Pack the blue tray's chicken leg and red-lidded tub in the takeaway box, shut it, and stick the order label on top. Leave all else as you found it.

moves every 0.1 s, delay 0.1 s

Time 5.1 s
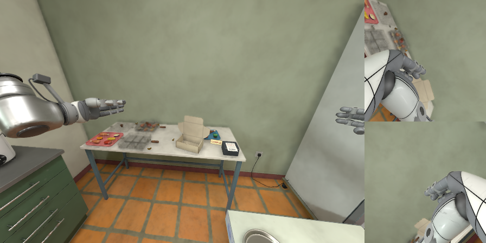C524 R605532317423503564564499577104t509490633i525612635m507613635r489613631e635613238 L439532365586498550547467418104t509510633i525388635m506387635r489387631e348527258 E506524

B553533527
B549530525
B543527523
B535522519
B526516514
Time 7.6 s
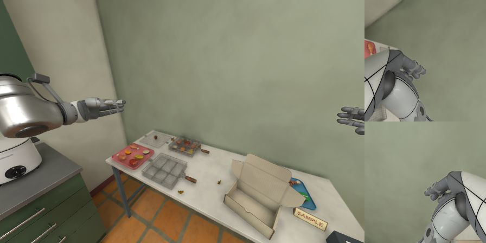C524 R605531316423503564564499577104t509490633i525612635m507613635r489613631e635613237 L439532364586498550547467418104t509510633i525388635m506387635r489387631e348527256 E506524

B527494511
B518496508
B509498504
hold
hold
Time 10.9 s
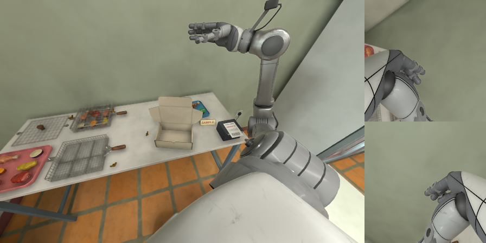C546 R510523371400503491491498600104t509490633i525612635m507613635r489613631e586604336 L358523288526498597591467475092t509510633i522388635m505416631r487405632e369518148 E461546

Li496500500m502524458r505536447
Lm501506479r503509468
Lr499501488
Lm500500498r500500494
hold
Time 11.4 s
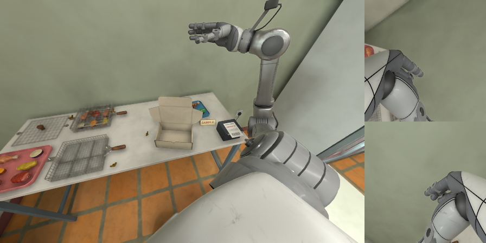C546 R510523371400503491491498600104t509490633i525612635m507613635r489613631e586604336 L358523288526498597591467475073t509510633i516389635m506453581r489457574e369518148 E461546

Rr500495501
Rr499471498
Ri501500500r499437474
Rr501438447
Rr505465447
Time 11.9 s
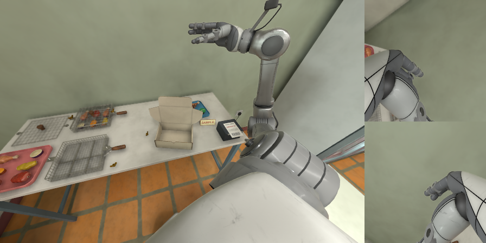C546 R510523371400503491491498600104t509490633i525612635m507613635r483563619e586604336 L358523288526498597591467475073t509510633i516390635m507453580r490456571e369518148 E461546

Rr503493467
Rr499498491
Rr500499495
R501499499497501498500t501505501i500497501m500497500 L501500498499499497500t501495501i500503501
R501500500489504494500t501508501i500493501m500494500 L503503496497498489500t501492501i500506501
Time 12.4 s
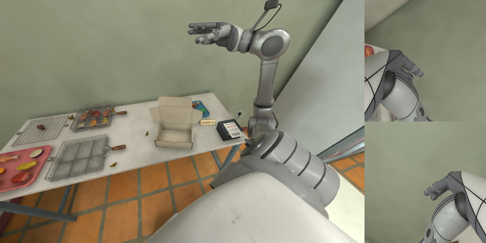C546 R510523371400503491491499600104t509490633i526612635m507613635r489543574e586604336 L358523288526498597591466475073t509510633i516390635m507453580r490456571e369518148 E461546

R501500500481507489500t502510500i500490500m500491500 L506506493496497481500t502490500i500509500
R501501501474510486500t502510500i500490500m500490500 L507509491494495475500t502490500i500510500
R501503502470512485500t502510500i500491499m500489500 L508510491493494471500t502490499i500509499
R500505503468514486500t502510500i500491500m500489500 L507511492494494470500t502490496i500510496
R500506504468515488500t501505500i500490500m500489500 L507512492495495470500t503490493i500510493
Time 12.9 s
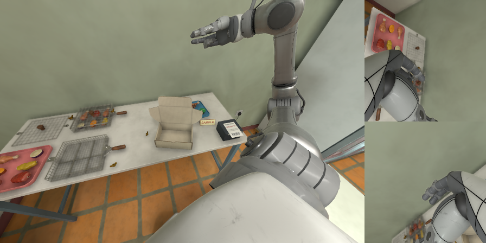C546 R510525373402522502512542590076t511505634i526597636m506598635r490544572e599580339 L360527285516500599570430488050t511494634i517404635m507453580r490456571e369517147 E461546

R500507505468516490500t501504500i500496500m500495500 L507512492495494469500t503490490i500510490
R501509505468517492500t499500500i500501500m501500500 L508511493496494469500t502490492i500509492
R502510505468518494500t500506500i500499500m500499500r500500499 L509511494497494470500t502490495i500510495
R502511506468519495500t500501500m500498500 L508512494497494470500t500500502i500501501
R503513506468520497500t500501500i500499500m500499500e498461496 L508513495498494469500t499506503i500498499
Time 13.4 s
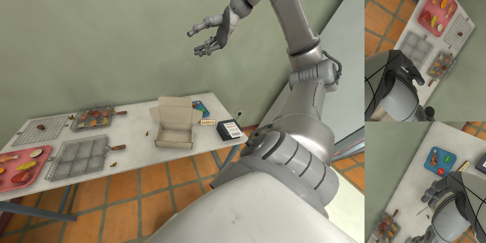C546 R510531376409540513542581541064t512512634i526592636m507592635r490544571e605549339 L364534281505503600521402501025t515478623i517421624m507453580r490456571e369518147 E461546

R503514507469520499500t500506500i500497500m500496500r500500499 L508513495499494469500t499503499i500500499
R502516507469520500500t499500500i500501500m500499500r500500501 L509512496499493469500t501498497i500502498
R503517507469520501500t500504500i500498500m500498500r499500500 L509513497500493470500t501495497i500504500
R504518508470521503500t500498500m500501500r500500501 L509514499501494470500t501495499i501503500
R504519509470521504500i500499500 L509514500501494469500i500503500
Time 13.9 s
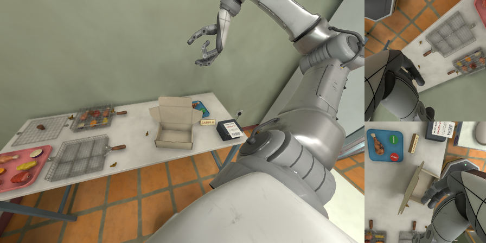C546 R512540381416550520543585471058t513514634i526590636m507589635r489544571e604533337 L368542279494506600463407504027t515480622i517421624m507453580r490456571e370518146 E461546

R503521509470521505500 L510514502502493469500
R503522509470521505500 L511516503502493470500t500499500
R503522509471521506500t500499500 L511517506503493470500i500502500
R503523509471522507500 L511518510503493470500t500496500i501504499m500500498r500500499
R504524509471522507500 L512520517503494470500t500498500i500499500m501500500r499500500
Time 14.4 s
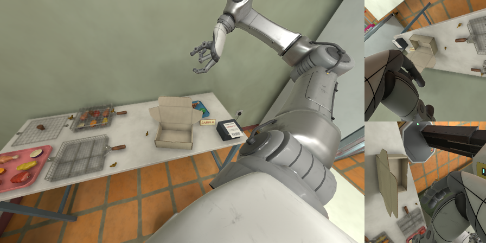C546 R513552387419553524511556418060t512513634i526589636m507589635r490544572e603540339 L373551282486511598418443494022t515477622i517424624m507453580r490456571e369519146 E461546

R504525509471522507500 L514523524503494470500i500498500m500500501
R503526510472523507500 L516525531502495470500m500500501r500500501e470545527
R503527510472523508500e509530493 L518525536500497469500e469553535
R503529510473523509500e509533491 L519522538499498469500e473557540
R503532511473524509500e510535488 L520521538498498469500
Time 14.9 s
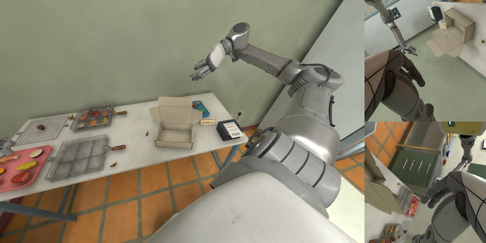C546 R515567393422556529467503406060t512513634i526589636m507589635r490544572e607553337 L381564298486520597401497486021t515475622i517423623m507453580r489456571e356539158 E461546

R504536512473525509500e510536486 L521519538496497469500
R505539512474524509500e509538484 L522518538494497469500
R505543513474524509500 L522517538493497470500
R504544514474524509500 L522516539492496470500
R504540513473524509500 L522515539490495470500
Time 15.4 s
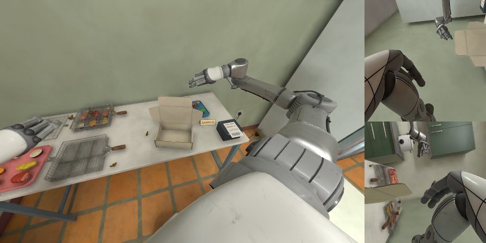C546 R518589401427559534434453441060t512513634i526589636m507589635r490544572e612572329 L394576319497538592416550477021t515475622i517423623m507453580r489456571e350570181 E461546

R504534512472522509500 L522515539489495471500
R504529511471521508500 L522515539488494472500
R503524510471521507500 L522515540487493473500
R503520509471521506500 L521514541487493473500
R504518509470521506500 L521515542487493473500
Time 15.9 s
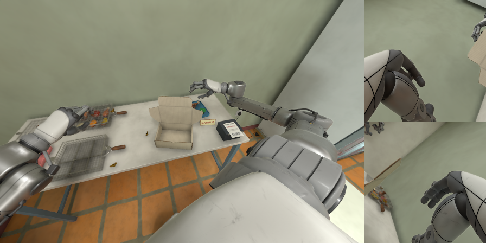C546 R521606408430566529433426505060t512513634i526589636m507589635r490544572e613586320 L408587340514557581454576454021t515475622i517423623m507453580r489456571e359601207 E461546

R504516509470521505500 L520516542486493473500
R503514509470521503500 L518516542485494473500
R503512509471521501500 L516516542485495473500
R502512508471522500500 L515517541484495474500
R502514508471523499500 L514516541483496474500
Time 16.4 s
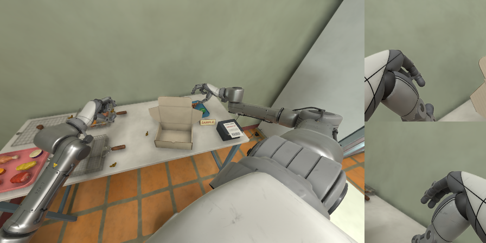C546 R523616413433573515454444569060t512513634i526589636m507589635r490544572e616582318 L420597362540566563497570428021t515475622i517423623m507453580r489456571e379617232 E461546

R501518508472523497500 L513516540482498475500
R499524509473524496500 L511515539480500477500
R497530508475523495500 L509514538479502478500
R495537506480519494500 L508513536478503480500
R494538504486514495500 L507512531479503484500e504460541
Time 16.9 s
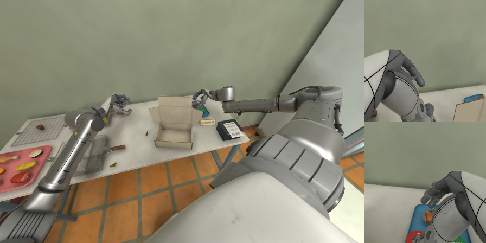C546 R524631417440580503491490599060t512513634i526589636m507589635r490544572e613565328 L430607382569562536519533407021t515475622i517423623m507453580r489456571e390611254 E461546

R494529501493508497500 L504508522483503489500e502462533
R496517499 L501503514488502493500e504471524
R498506497
L498497500499499500500
R499498498500500500500
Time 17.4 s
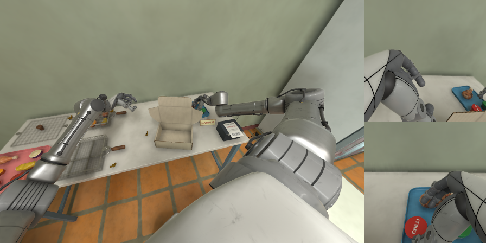C547 R522643418443582501501500600060t512513634i526589636m507589635r490544572e608570332 L433610390580557519518507402021t515475622i517423623m507453580r489456571e391596267 E461546

hold
hold
hold
R500498498
R500497497 L500498497
R500497497 L499498496
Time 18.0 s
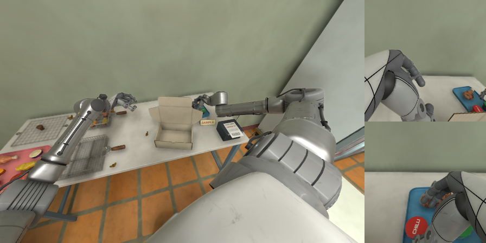C546 R522643418442582500501500600060t512513634i526589636m507589635r490544572e608570333 L433610391580557519518507402021t515475622i517423623m507453580r489456571e392596268 E461546

L499498497
R500498498
hold
hold
R499503498501500500500
R497509498503500500500
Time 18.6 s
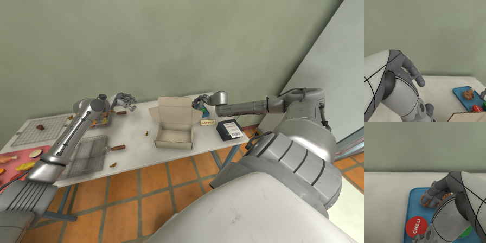C546 R522643418442582500501500600060t512513634i526589636m507589635r490544572e608569333 L432610390580557519518507402021t515475622i517423623m507453580r489456571e391597267 E461546

R494516498504500500500
R493521498504500500500
R493520498504500500500
R494517498t500501500m500499500e492523498
R496512498t501504500i500496500m500496500e493514500
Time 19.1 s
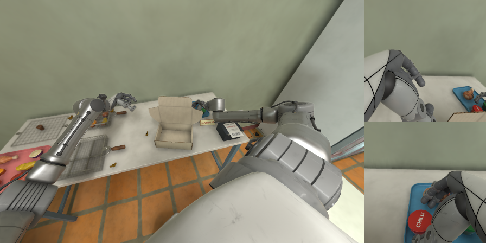C546 R519652418443582505501494600060t512513634i526589636m507589635r490544572e606583330 L432610390580557519518507402021t515475622i517423623m507453580r489456571e391596267 E461546

R498507499t501505500i500495500m500495500e494510501
R499503499i500495500m500495500e496506501
Rt501504500i500495500m500495500e497503502
Rt501504500i500494500m500495500
Rm500495500
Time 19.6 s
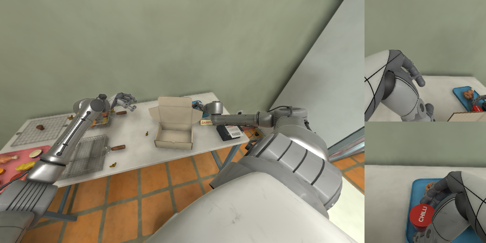C546 R518656418443582506501493600049t513518634i526583636m507583635r490544572e604588329 L432610390580557519518507402021t515475622i517423623m507453580r489456571e391596267 E461546

Rt501504500i500494500m500495500
R500499498t500499500i500499500m500495500
Rm500495500
Rm500495500
Rt500501500i500498500m500499500
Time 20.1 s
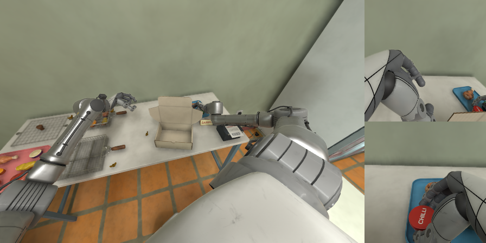C546 R518656418443582506501493600042t513519634i526579636m507576636r490544572e605588329 L432610390580557519518507402021t515475622i517423623m507453580r489456571e391596267 E461546

Rt501507499i500496499m500499499r500500499
R500495499t501511499i499494499m500498499r500500497
R500489499t501511499m500497499
R501479498t501509499m500496499r500500497
R503470498t500508499r500500497
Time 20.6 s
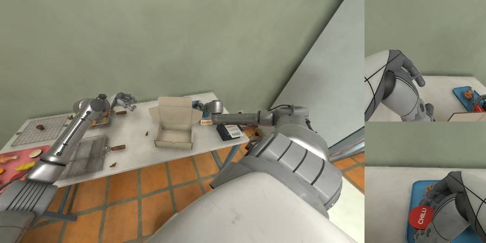C546 R518653418443582506501494600039t514521634i525578636m507575635r490544569e605586330 L432610390580557519518507402021t515475622i517423623m507453580r489456571e391596267 E461546

R504470498t500508499i500494499r500500497
R504475498t500508499r500500497e504475505
R502484498t500509499r500500497
Rt500509499m500496499r500501497
Rt500509499r500501497
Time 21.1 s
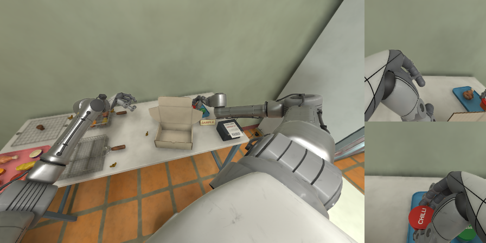C546 R519641418443582506501493600039t514521634i526577636m507575635r490544564e608574331 L432610390580557519518507402021t515475622i517423623m507453580r489456571e391596267 E461546

Rt500510499
R501498499t500510498i499494499m500495498r500501498
R503492498t500510498
R506485496t500511498r499501499
R512483491500499500500t500511498r499501499
R519485485500498499500t500511498
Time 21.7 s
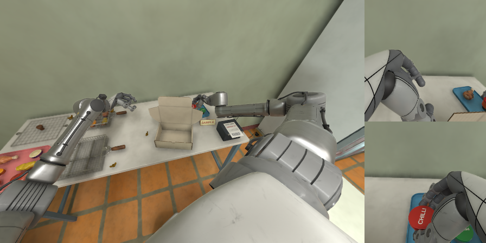C546 R520639417443582506501493600039t514521634i526577636m507574635r489545561e610571330 L432610390580557519518507402021t515475622i517423623m507453580r489456571e391596267 E461546

R529494476500497499500t500511498i499494499
R536504468500496499500t500512498
R537510460500493499500t500512498i499493499
R533512454500490499500t500512498
R524509449501486500500t500512498
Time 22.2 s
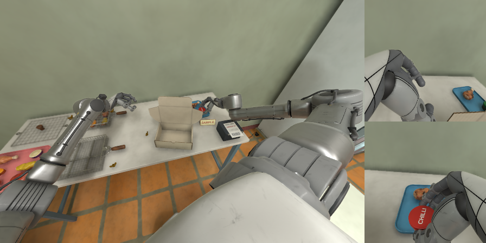C546 R536638403444583502494493600038t514521634i526577636m507574635r489546560e621563318 L432610390580557519518507402021t515475622i517423623m507453580r489456571e391597267 E461546

R516504445501483502500t500512498
R508499442500480502500t500512498
R502496441500479502500t500512498
R494493444499479503500t500512498
R487492448499481503500t500512498
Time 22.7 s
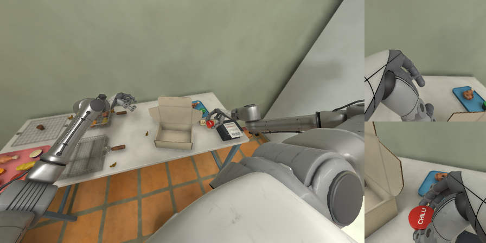C546 R542639374445582486463491593038t514521634i526577636m507574635r489546560e630559300 L432610390580557519518507402021t515475622i517423623m507453580r489456571e391596268 E461546

R477490456499485502500t500512498
R468489465499490502500t500512498
R459488477499496501500t500512498
R450488488499502501500t500512498
R446488498500507500500t500512498
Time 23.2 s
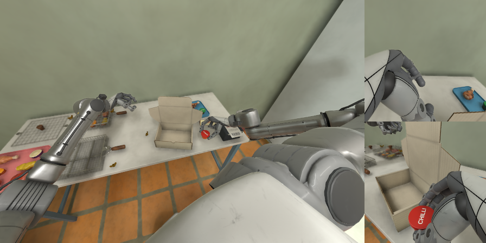C546 R528634353447580473444491582038t514521634i526577636m507574635r489546560e630555301 L432610391580557519518507402021t515475622i517423623m507453580r489456571e391596268 E461546

R446488505500510499500t500512498e479515538
R449490509500511499500t500512498e474518541
R451494511500511499500t500512498e472526539
R452502511500512499500t500512498e469542534
R452510511500512499500t500512498e463556529
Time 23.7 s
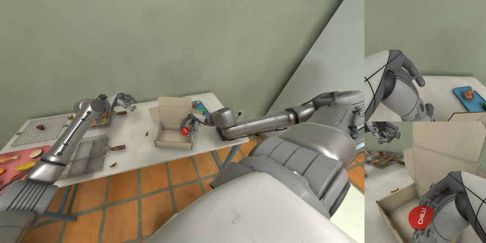C546 R500630357444581481459492591038t514521634i526577636m507574635r489546560e619565320 L432610391580557519519507402021t515475622i517423623m507453580r489456571e391597268 E461546

R455521508500510499500t500512498e461563521
R460532506500508499500t500512498e461564511
R470536503501505500500t500512498e468555501
R481534501501503500500t500512498
R489529499t500512498
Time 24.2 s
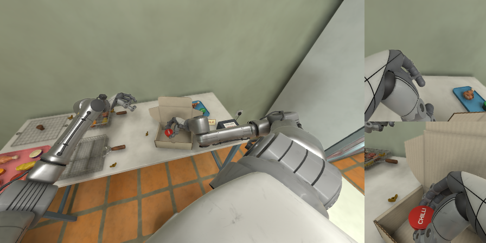C546 R478644363443582490474493596038t514521634i526577636m507574635r489546560e601596329 L432610390580557519518507402021t515475622i517423623m507453580r489456571e392596267 E461546

R494523499500501500500t500512498m500496499 L501498498
R497517498t500512498
R498510498t500512498
R499505499t500512498
Rt500510498i499494498
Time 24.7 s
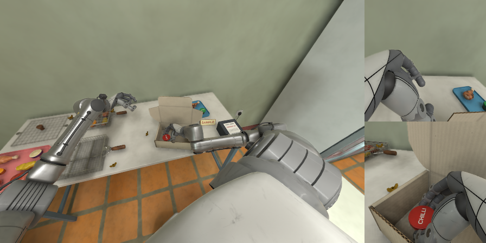C546 R474655363443582491476493597038t514521634i526577636m507574635r489546560e596606325 L433610390580557519518507402021t515475622i517423623m507453580r489456571e392596268 E461546

Rt500505499i500497499m500498499
Rt500499500i500501500m500501500
hold
Ri500501500m500501500
Rt500499500i500501500m500501500
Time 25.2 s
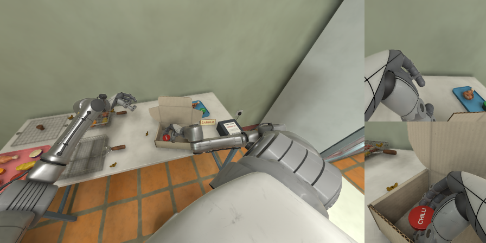C546 R474656363443582491476493597041t513519634i526578636m507575635r489546560e595607325 L433610390580557519518507402021t515475622i517423623m507453580r489456571e392596268 E461546

Rt500498500i500502500m500502500
Rt499495500i500506500m500506500r500499502
Rt499492500i500509500m500511500r500499505
Rt499494500m500510500r500499506
Rt500498500r501499506
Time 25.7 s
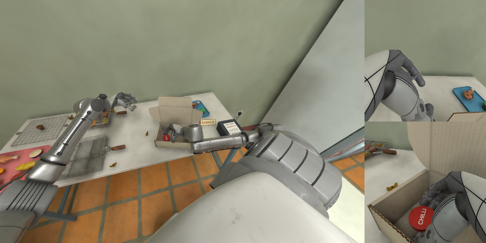C546 R474656363443582491476493597052t513515634i526584636m507582635r489545562e595607325 L433610390580557519518507402021t515475622i517423623m507453580r489456571e392596268 E461546

Rt500501500r501499505
Rr500499505
Rt500501500r500499503
hold
hold
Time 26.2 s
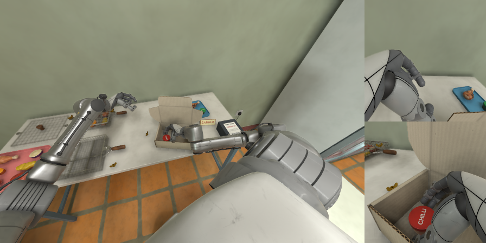C546 R474656363443582491476493597059t512513634i526588636m507588635r489544571e595607325 L433610390580557519518507402021t515475622i517423623m507453580r489456571e392596268 E461546

R502490499
R504478498501500500500e505484508
R510463496502497502500e514470510
R516452494502494504500
R525450491504490506500
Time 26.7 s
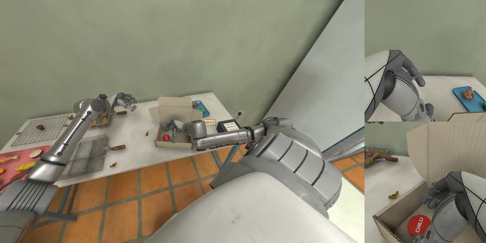C546 R478644362442581491473491596059t512513634i526588636m507588635r489543571e599600327 L433610390580557519518507402021t515475622i517423623m507453580r489456571e392596268 E461546

R531453487506486509500
R533462484506483511500
R533471483507482511500t500499500i500502500m500502500
R533479483507482512500t499495500i500505500m500505500
R534484483507483513500i500506500m500506500
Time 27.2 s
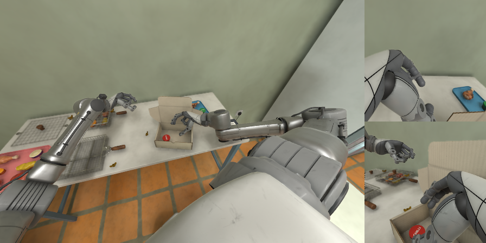C546 R493623355433572483451474583060t512513634i526589636m507589635r489543571e619578316 L432610391580557519518507402021t515475622i517423623m507453580r489456571e391596268 E461546

R536486485507484513500
R538486489507484514500t500498500
R541485497506486514500
R542485508505490513500e505507479
R539485522503495510500e501505492
